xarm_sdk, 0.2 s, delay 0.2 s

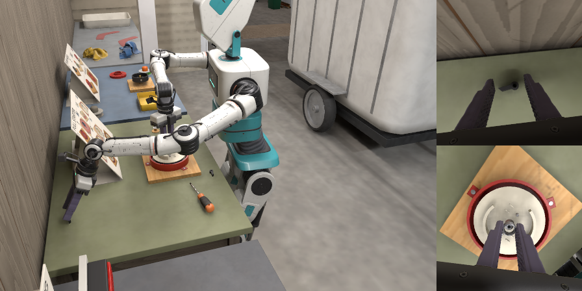R 359 101 949, 0 0 -100, -81 -59 0, 22. L 739 396 898, 49 8 -87, 16 -99 0, 52. Base. Camera 420 1500 1745, -17 -85 -50, -98 20 0
right.set_servo_cartesian([359.1, 101.2, 948.7, -179.8, 0.0, -54.2])
right.set_gripper_position(147)
left.set_servo_cartesian([738.8, 395.8, 898.3, -179.8, -30.0, 8.9])
left.set_gripper_position(347)
base.move(0.0, 0.0, 0.0)

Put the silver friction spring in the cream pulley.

right.set_servo_cartesian([359.5, 100.8, 938.4, -179.8, 0.0, -53.7])
right.set_gripper_position(76)
left.set_servo_cartesian([738.8, 395.7, 898.3, -179.9, -29.9, 9.0])
base.move(-0.1, 0.0, 0.0)
